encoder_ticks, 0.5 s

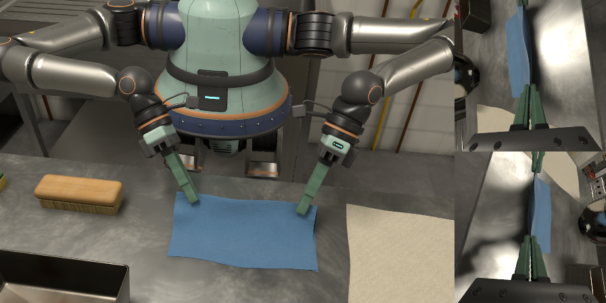R joints 95 35 -91 119 -116 54 -6, 458 17 42, 46 53 -71, 84 0 55, 2. L joints 126 71 -122 126 -94 50 -40, 458 219 44, 51 -34 -79, -84 1 -55, 2. Torso joints 238. Camera 986 155 608, -76 -11 -65, -14 99 0
3125,2448,1011,3401,733,2665,1974,2,3481,2857,658,3478,983,2611,1594,2,238

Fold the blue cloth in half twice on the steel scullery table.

3108,2453,998,3451,654,2677,2030,0,3480,2898,635,3530,918,2594,1619,0,239
